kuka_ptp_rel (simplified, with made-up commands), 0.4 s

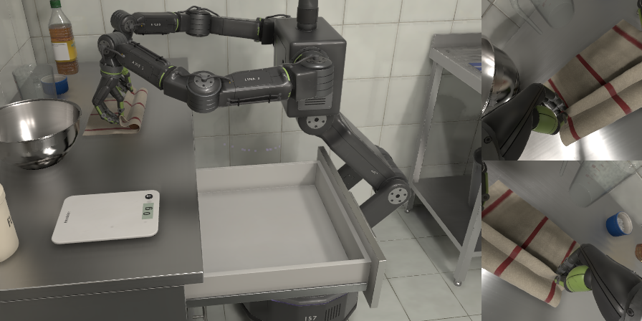R joints 95 14 -82 53 -99 91 -141, 605 -97 954, -42 1 -91, 91 -1 -42, 0, tips 14 40 125, 20 53 126, 3 50 125, -13 47 121, -27 49 109. L joints 88 13 -63 52 64 -99 33, 607 114 954, -42 2 -91, -91 1 42, 0, tips 16 -45 121, 21 -58 125, 4 -55 124, -12 -53 122, -28 -55 109. Torso joints 333. Base. Camera 379 1450 1572, -9 -86 -51, -99 10 -1

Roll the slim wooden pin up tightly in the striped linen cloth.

R: PTP_REL {A1 0.00, A2 -1.86, A3 0.00, A4 -4.33, A5 0.40, A6 0.06, A7 -2.40}
L: PTP_REL {A1 0.67, A2 -1.74, A3 -0.18, A4 -4.25, A5 0.01, A6 0.38, A7 -2.06}
L: SET_little({little_x -0.1, little_y 1.0, little_z 0.0})
